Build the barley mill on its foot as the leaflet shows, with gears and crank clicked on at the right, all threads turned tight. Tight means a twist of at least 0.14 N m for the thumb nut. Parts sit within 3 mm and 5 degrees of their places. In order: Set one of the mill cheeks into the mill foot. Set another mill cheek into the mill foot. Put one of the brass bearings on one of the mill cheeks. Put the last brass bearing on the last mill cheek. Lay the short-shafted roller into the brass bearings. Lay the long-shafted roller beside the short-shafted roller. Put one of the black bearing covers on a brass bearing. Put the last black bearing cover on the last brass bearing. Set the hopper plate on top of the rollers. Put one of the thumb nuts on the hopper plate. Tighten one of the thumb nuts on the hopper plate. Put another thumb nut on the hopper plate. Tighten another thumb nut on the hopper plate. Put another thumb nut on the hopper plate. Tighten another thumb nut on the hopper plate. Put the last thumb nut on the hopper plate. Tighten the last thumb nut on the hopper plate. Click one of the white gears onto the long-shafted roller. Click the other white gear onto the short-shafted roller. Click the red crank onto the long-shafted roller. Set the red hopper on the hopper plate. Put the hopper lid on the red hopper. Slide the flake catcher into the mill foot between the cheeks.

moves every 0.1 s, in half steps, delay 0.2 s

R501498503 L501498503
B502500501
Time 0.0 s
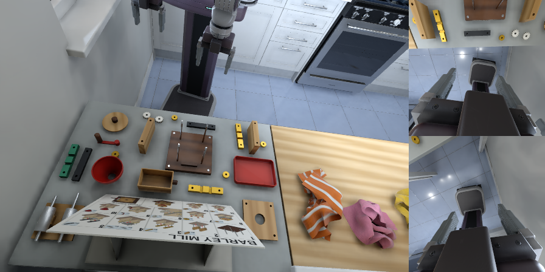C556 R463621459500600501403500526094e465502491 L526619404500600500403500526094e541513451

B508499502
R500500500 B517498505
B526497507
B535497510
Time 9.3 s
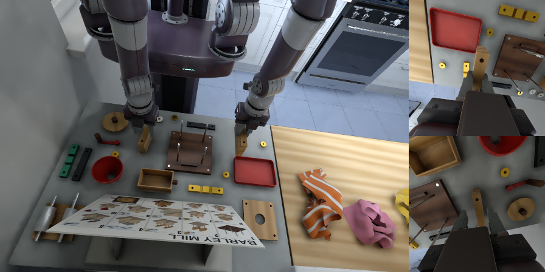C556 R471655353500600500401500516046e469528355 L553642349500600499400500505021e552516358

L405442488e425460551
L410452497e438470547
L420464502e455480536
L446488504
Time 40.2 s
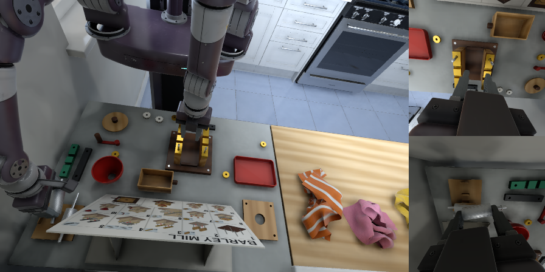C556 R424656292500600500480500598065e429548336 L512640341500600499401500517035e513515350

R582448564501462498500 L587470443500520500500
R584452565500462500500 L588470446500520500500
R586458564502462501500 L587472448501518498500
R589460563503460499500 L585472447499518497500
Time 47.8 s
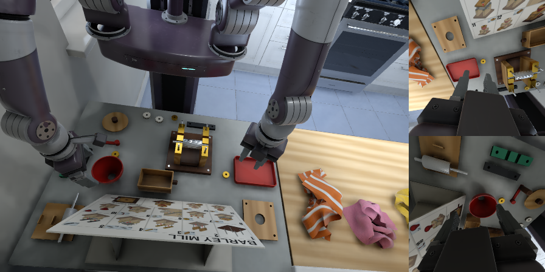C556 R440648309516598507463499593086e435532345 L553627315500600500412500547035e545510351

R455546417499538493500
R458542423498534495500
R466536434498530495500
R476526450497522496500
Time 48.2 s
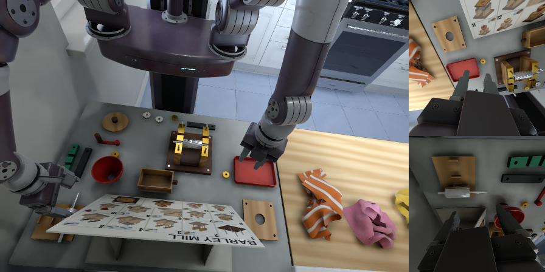C556 R431657292523597504489498599086e426548337 L552627315500600500412500547035e545510351

R483518467497514496500
R491510482498508499500
hold
hold
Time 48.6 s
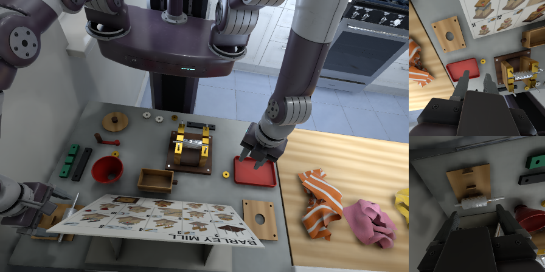C556 R426663282526597501503499600086e422561333 L552627315500600500412500547035e545510351

hold
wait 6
R502498501
hold
R501498503
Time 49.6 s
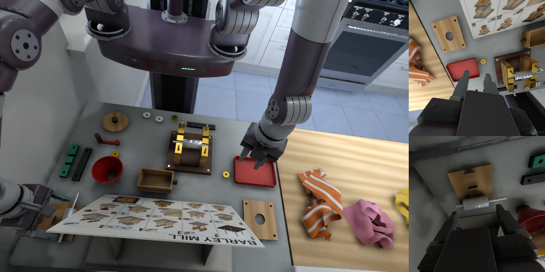C556 R426663281526597500504499600086e422562333 L552627315500600500412500547035e545510351

hold
R501500503
R502510501
R502524501
R504532502
R502532501
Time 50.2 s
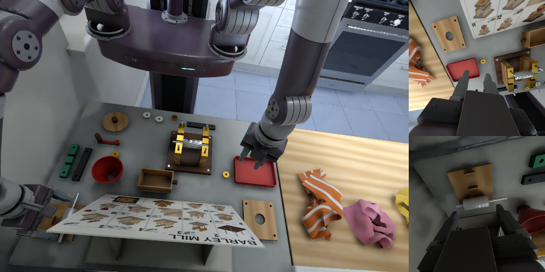C556 R426664281526597500504499600086e422563333 L552627315500600500412500547035e545510351

R502524501498500499500
R499518502
hold
R501502503
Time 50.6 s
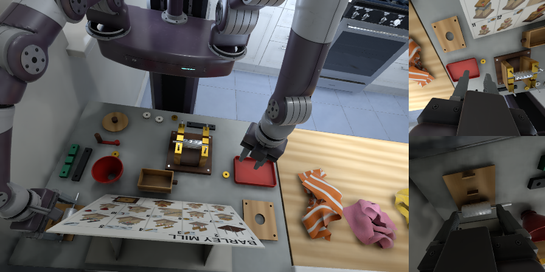C556 R427671281526597500504499600086e422569332 L552627315500600500412500547035e545510351

hold
R501498503500500500460
R499498502500500500460
R499498502500500500460
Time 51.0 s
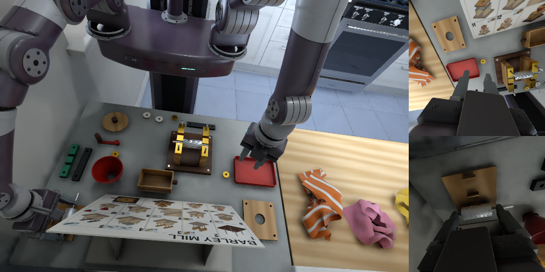C556 R427672281526597500504499600086e422570332 L552627315500600500412500547035e545510351

R499498502500500500490
R499498502500500500490
R499498502500500500490
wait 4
R501478503499498502500
R501458507499494502500
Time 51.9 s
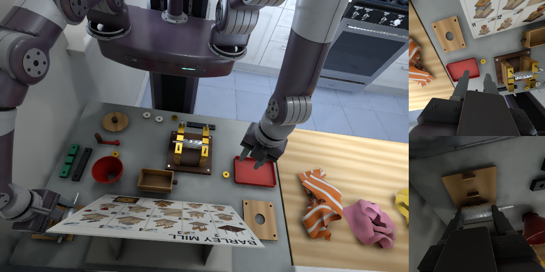C556 R427672281526596500504499600065e422570332 L552627315500600500412500547035e545510351

R503446524498484504500
R507446548497472505500
R512448560496466507500
R517452564498466508500
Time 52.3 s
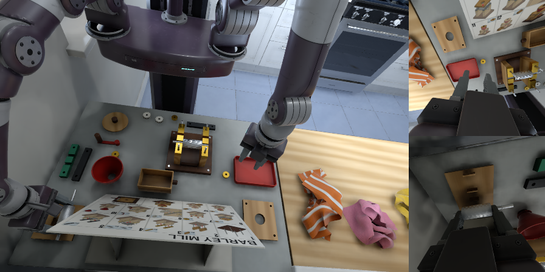C556 R427666283525597500498500600065e423563333 L552627315500600500412500547035e545510351

R526452565498466508500
R535448558497464505500
R544444547497464505500
R547444535499464506500
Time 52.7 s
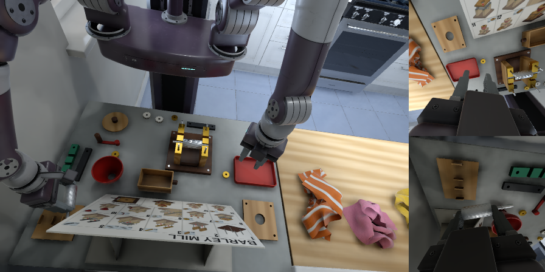C556 R430656296519598503474502597065e426546338 L552627315500600500412500547035e545510351

R550448521497464505500
R550452507497466505500
R545460500497470505500
R539466498498474504500
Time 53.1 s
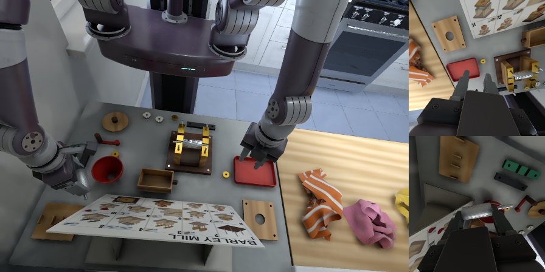C556 R439646303513599504450503587065e434534343 L552627315500600500412500547035e545510351

R528474498499480502500
R517482497497488501500
R509490500498494499500
hold
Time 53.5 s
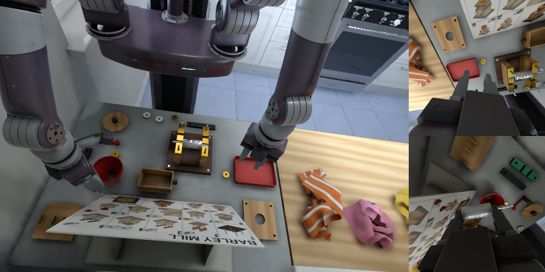C556 R447639303509599505434502575065e440529345 L553627315500600500412500547035e545510351

R499496502500500500500
hold
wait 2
B495506500
B488516500
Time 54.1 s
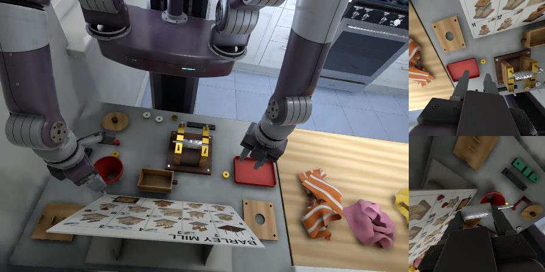C556 R449639303509599505433503574065e441529346 L552627315500600500412500547035e545510351

L504498504499500502500 B479528499
R510490507 B472537499
L510498507 B466545500
B462549500
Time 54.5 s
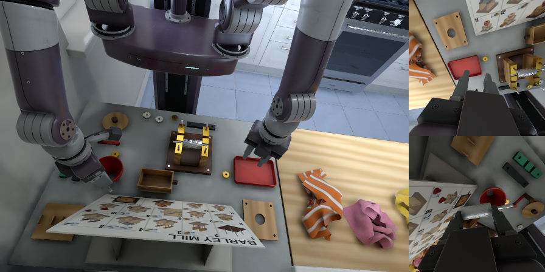C556 R453639306510599505433503574065e447529350 L557627319501600500412501547035e551510355

B462549500
B463548499
B468542499
B473535500
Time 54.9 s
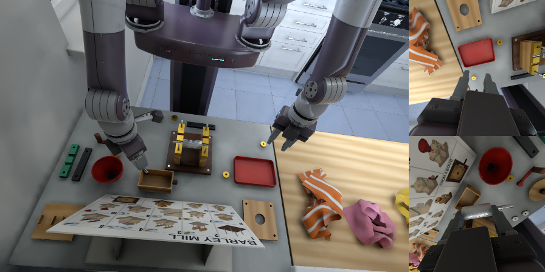C556 R475639321509599505433503574065e468529364 L579627334500600500412500547035e572510370

B481524500
B490513500
hold
hold
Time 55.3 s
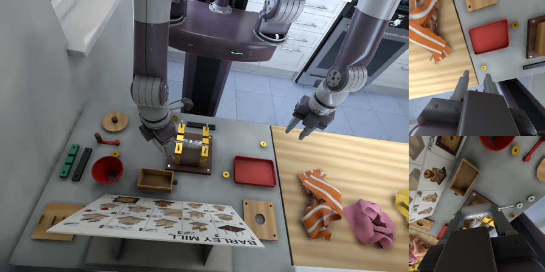C556 R491638332509599505433502574065e483529375 L595627345499600499412500547035e587510380

hold
hold
hold
hold
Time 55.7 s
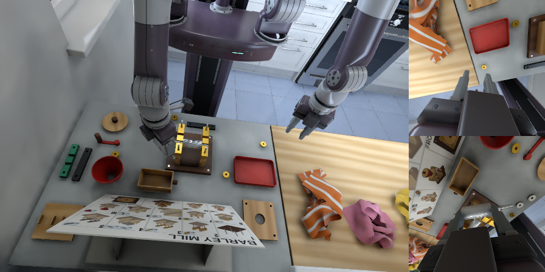C556 R491639332510599505433503574065e484529375 L595627344500600500412500547035e588510381

hold
hold
R501482503500492500500
R504468509497482501500
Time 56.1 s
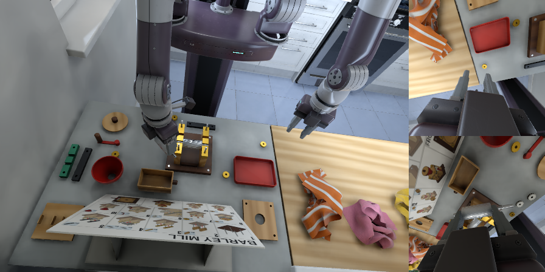C556 R491639333509599505433503574065e484529376 L596627345500600500412500547035e588510381

R519464521495472502500
R533472532496466504500
R542484537496462504500
R545498539496462503500
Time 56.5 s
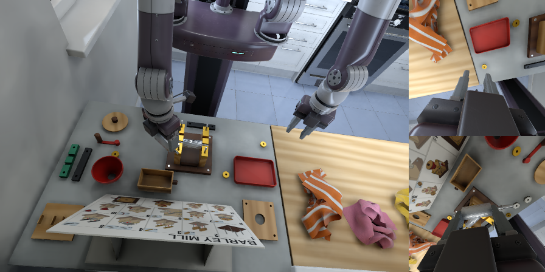C556 R493634334508600504424504565065e485525378 L595627345500600500412500547035e588510381

R545510539498462504500
R545512539498462504500
R545514540496462503500
R543516540496462503500
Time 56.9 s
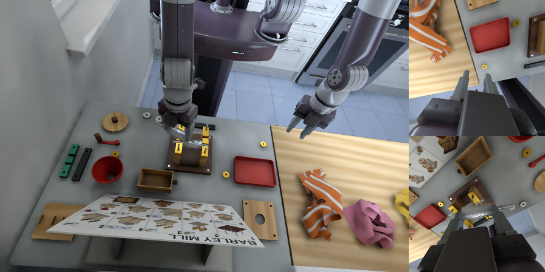C556 R502634342504600503409503542065e492522383 L595627345500600500412500547035e588510381

R538520535498464504500
R530522529498470504500
R518520518499480502500 L499498502
R506518510500488500500
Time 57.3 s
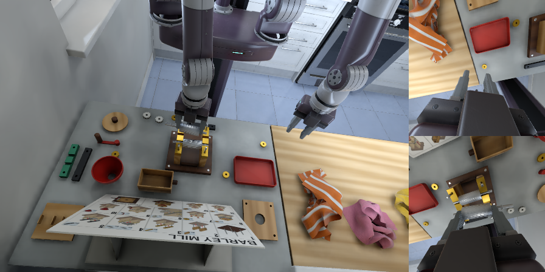C556 R511638350501600501401501515065e499522385 L595627345500600500412500547035e588510381

R501516503500494500500
R499514502
R499512502
R498510504
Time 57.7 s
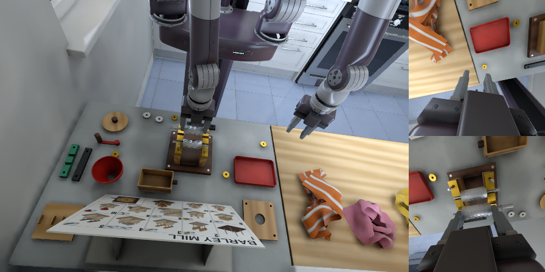C556 R513643352500600501400500505065e501525384 L595627345500600500412500547035e588510381

R499506502
R499502502
R499500502
hold
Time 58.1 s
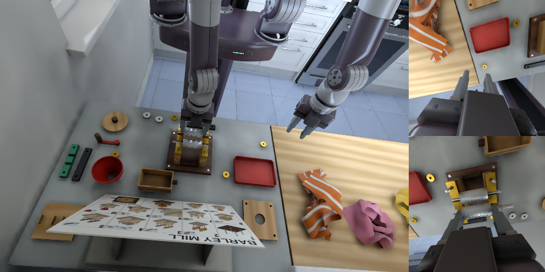C556 R513646352500600501400500505065e502527383 L595627345500600500412500547035e588510381

hold
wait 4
R501502507
R502510510
R501518507
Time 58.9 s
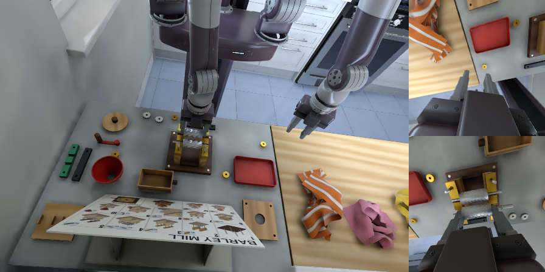C556 R513647352500600501400500505065e502528382 L595627345500600500412500547035e588510381

R501520503
R499516502
R498512504
R498506504
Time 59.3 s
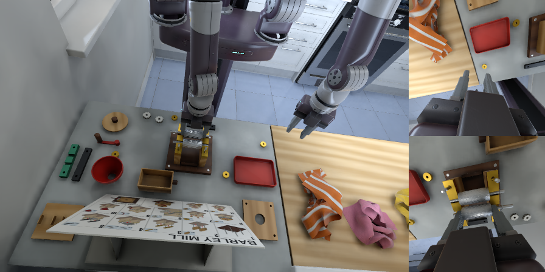C556 R514651353500600501400500505065e503531381 L595627345500600500412500547035e588510381

hold
hold
hold
hold
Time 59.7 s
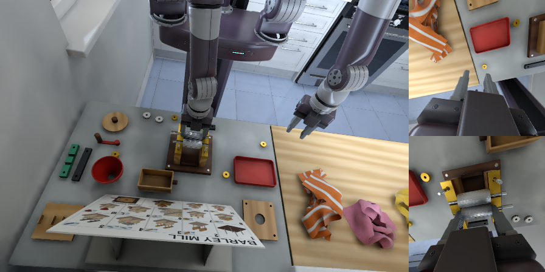C556 R514653353500600501400500505065e503532380 L595627345500600500412500547035e588510381

R499500502500500500513
hold
hold
hold
hold
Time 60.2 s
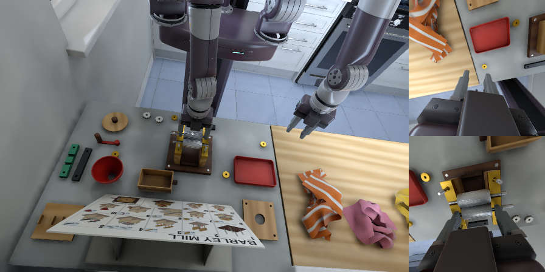C556 R514653353500600501400500505078e503532380 L595627345500600500412500547035e588510381

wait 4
R499496502 L496500504
R496478503 L479508514500508500500
R488458501 L461518525500516500510
R459454497 L437528540500526500500
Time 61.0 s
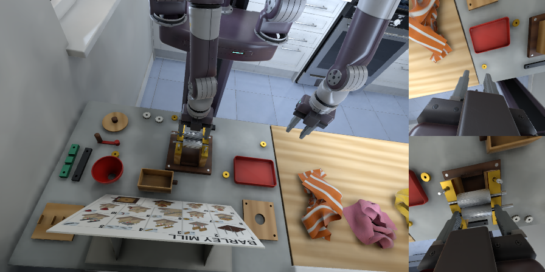C556 R514652353500600501400500505078e503532380 L595627345500600500412500547035e588510381

R428466492500500500460 L419538549500532500500
R406490491500502500460 L411542551498534499500
R399512491500502500464 L409542550500536500500
R397526490 L410542549500536500500
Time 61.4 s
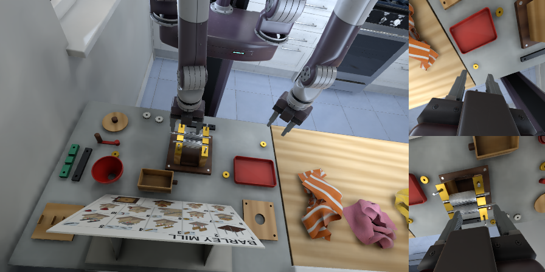C556 R504645351500600501400500505057e497526383 L581634353500600500423500564045e581511379

R398530489 L410544549500536500500
R399530491 L409544546499536502500
R399528491 L408544545500536500500
R399528491 L409544543500536500500
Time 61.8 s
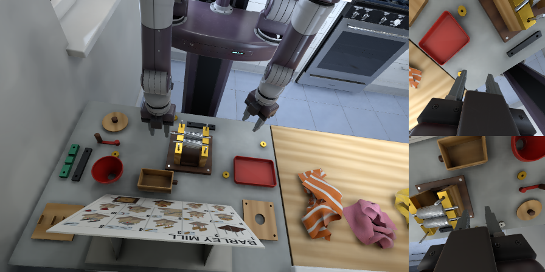C556 R483650349501600501400501505037e484529379 L562644363500600500442500582045e567517375

R397528490 L408546541500536500500
R397530490 L406544535499536502500
R400528490500500504500 L404544534499536502500
R400528490 L404544534500538500500
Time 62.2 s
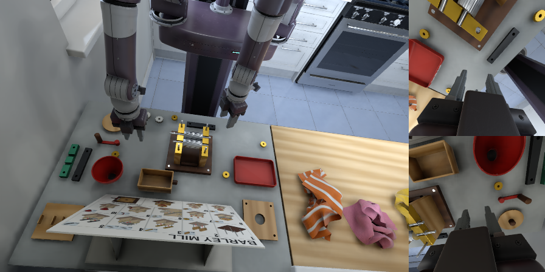C556 R462656346501600501400501505037e470535376 L542653371500600500465500594045e547525375

R400528490 L406544531500536500500
R399530491 L413540525499532502500
R405528492 L423534519499528502500
R421522492 L442524513499522502500
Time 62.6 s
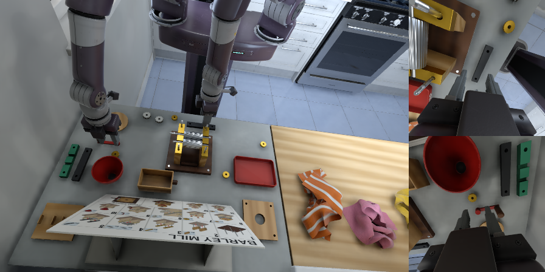C556 R441662343501600501400501505037e456543375 L522663378501600500491500600045e528535382

R438516493 L464514509499514502500
R448512496 L481504502
R459510497 L493500501
R476506499
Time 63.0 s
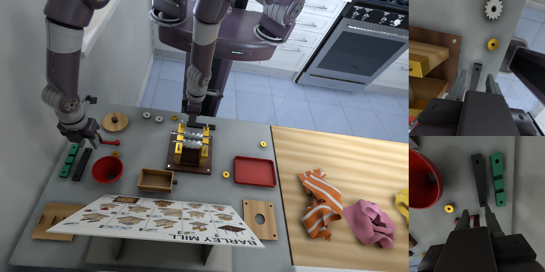C556 R425667341501600501400501505037e446552376 L512668381500600500504500600045e520541386

hold
hold
hold
hold
